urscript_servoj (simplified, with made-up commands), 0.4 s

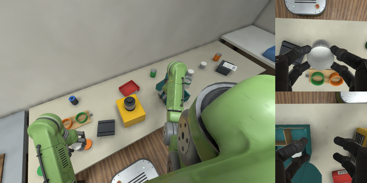R joints 36 -17 58 74 114 155 -12, 387 -418 192, 0 -1 -100, 0 100 -1, 49, tips 19 -33 147, 18 33 147, -18 33 147, -18 -32 147. L joints -5 -39 67 90 105 165 20, 370 172 206, 0 0 -100, 1 100 0, 35, tips 19 25 146, 18 -27 146, -18 -29 147, -18 27 146. Torso joints 760. Base. Camera 95 -32 859, 52 -29 -81, -48 -88 0
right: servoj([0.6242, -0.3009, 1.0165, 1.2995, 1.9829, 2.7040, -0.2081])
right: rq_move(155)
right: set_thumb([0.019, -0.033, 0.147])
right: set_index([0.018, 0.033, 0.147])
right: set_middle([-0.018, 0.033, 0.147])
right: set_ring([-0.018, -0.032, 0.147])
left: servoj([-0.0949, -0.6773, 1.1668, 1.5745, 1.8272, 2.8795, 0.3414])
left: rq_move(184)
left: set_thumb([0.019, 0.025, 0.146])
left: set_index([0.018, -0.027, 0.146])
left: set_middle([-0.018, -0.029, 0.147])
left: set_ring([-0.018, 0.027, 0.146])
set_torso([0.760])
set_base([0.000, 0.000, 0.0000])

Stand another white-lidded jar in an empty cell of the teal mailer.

right: servoj([0.6265, -0.3002, 1.0158, 1.2990, 1.9844, 2.7034, -0.2095])
right: rq_move(156)
right: set_index([0.018, 0.032, 0.147])
left: servoj([-0.0983, -0.6818, 1.1715, 1.5750, 1.8250, 2.8807, 0.3431])
left: rq_move(214)
left: set_thumb([0.018, 0.013, 0.143])
left: set_index([0.018, -0.011, 0.142])
left: set_middle([-0.018, -0.012, 0.142])
left: set_ring([-0.018, 0.011, 0.142])
set_base([-0.001, -0.041, 0.0001])
